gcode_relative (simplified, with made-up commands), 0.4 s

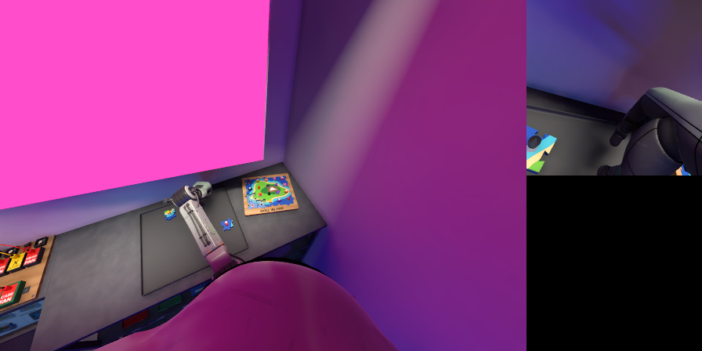R 566 395 69, 4 1 -100, 100 8 4, 17, tips 19 31 149, 20 82 150, 8 52 89, -13 48 79. Base. Head 9 50. Camera 106 12 868, 64 10 -76, 15 -99 0

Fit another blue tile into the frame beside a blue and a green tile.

G91 G1 X-29.4 Y79.3 Z-4.4 A-0.6 B-0.3 C-2.0 S17.0
